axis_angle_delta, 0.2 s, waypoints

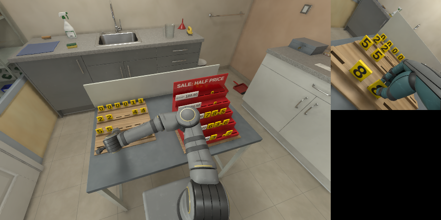R 474 271 56, 16 0 -99, 99 1 16, 8, tips 12 29 105, 18 49 106, 3 50 105. Base. Head -17 46. Camera 17 136 698, 67 -20 -72, -28 -96 0

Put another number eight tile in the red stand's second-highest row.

position: -0.1 0.0 -0.3; rotation: -0.65 0.21 -0.73 0.5; gripper: 0.0; thumb: 0.0 0.4 0.0; index: 0.0 -0.5 0.0; middle: 0.0 -0.5 0.0
base: 0.0 0.0 0.0
head: -0.1 0.0
